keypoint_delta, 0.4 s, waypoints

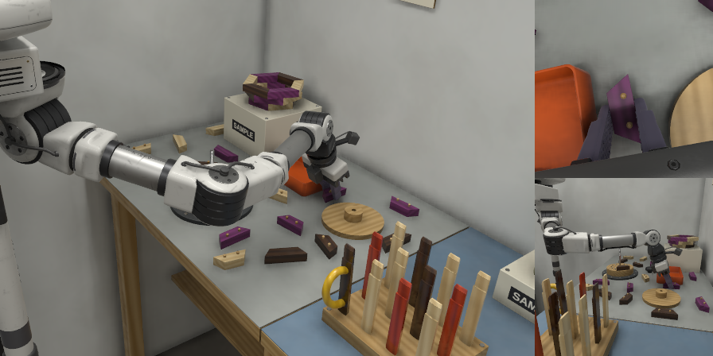R 193 709 1272, 28 90 32, 64 8 -77, 26. Base. Camera 1587, 2 47 88, 100 -5 0

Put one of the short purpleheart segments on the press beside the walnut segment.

R493448494495502488469497533
